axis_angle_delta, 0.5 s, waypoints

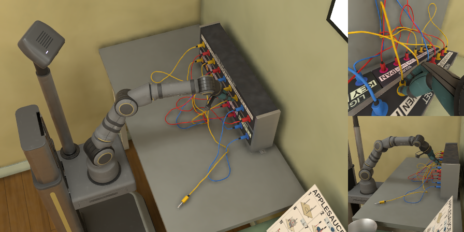R 641 -20 166, 74 -31 -60, 4 91 -42, 1, tips 12 30 105, 13 52 106, 5 37 53. Base. Camera 9 -1135 1580, 20 61 -77, 94 -34 -2

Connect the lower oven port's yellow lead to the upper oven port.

position: -0.2 0.0 0.0; gripper: 1.6; thumb: 0.1 -1.2 0.0; index: 0.0 1.2 -0.1; middle: 0.0 -0.1 0.4
base: 0.0 0.0 0.0
